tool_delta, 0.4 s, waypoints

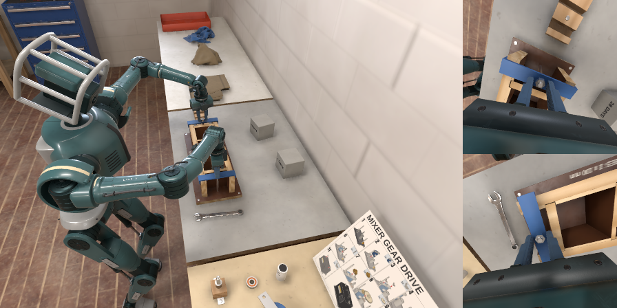R -57 924 887, -1 100 -1, -16 0 99, 27. L -146 924 1281, -1 100 0, 92 0 40, 27. Base. Camera 1065, 0 68 74, 100 -1 0

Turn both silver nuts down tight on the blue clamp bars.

R500500500500500452473 L501500500500500453473 B500500500
